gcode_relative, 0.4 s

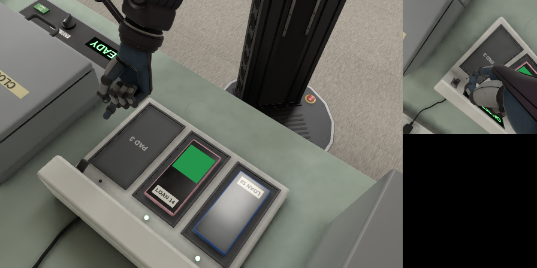R 428 -553 195, 68 -67 -29, -21 21 -96, 0, tips 28 66 79, 24 92 102, 5 34 54, -9 31 49, -18 31 46. Camera 765 -455 644, -51 10 -85, 14 99 4

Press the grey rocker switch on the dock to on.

G91 G1 X-1.1 Y0.2 Z12.5
